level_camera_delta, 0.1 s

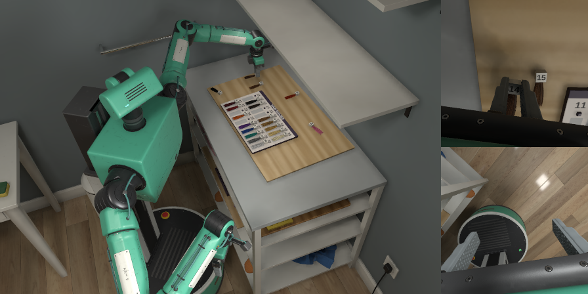R -80 1285 671, 1 100 -1, -29 -1 -96, 110. L 100 1334 1752, 1 100 0, 24 0 -97, 17. Base. Camera 1389, -5 73 68, 100 7 0

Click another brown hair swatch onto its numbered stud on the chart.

R500500500500500500500 L503490463501497501483 B500500500
